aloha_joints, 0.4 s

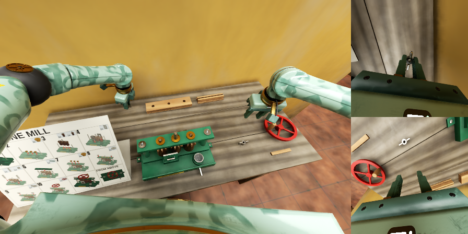R joints 72 56 -82 102 96 -91 74, 481 -302 146, 13 0 -99, 0 100 0, 40. L joints 84 27 -114 59 107 -77 -37, 569 289 61, 2 18 -98, 100 -9 0, 17. Torso joints 375. Base. Camera 126 4 621, 57 4 -82, 6 -100 0
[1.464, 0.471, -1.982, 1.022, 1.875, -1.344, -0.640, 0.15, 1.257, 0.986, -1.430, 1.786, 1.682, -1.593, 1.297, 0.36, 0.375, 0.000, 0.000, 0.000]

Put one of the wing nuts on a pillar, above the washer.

[1.642, 0.614, -2.036, 1.544, 1.851, -1.460, -0.295, 0.00, 1.257, 0.986, -1.430, 1.786, 1.682, -1.594, 1.297, 0.36, 0.375, 0.000, 0.000, 0.000]
